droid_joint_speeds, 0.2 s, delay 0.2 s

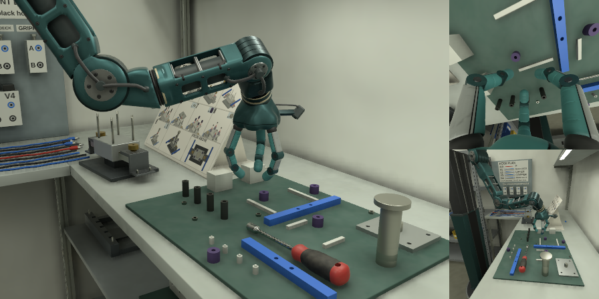R joints 23 23 82 36 -87 120, 527 -116 85, -1 1 -100, -75 -66 0, 44, tips 0 -30 152, 26 15 153, -26 15 153. Torso joints 805. Base. Camera -9 -811 361, 53 81 -26, 83 -55 0

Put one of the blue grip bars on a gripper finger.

[0.27, 0.21, -0.44, 0.03, 0.19, -0.14, 0.70, 0.000, 0.000, 0.000, 0.000, 0.000, 0.000, 0.000, 0.000, 0.000, 0.000, 0.000, 0.000, 0.00]
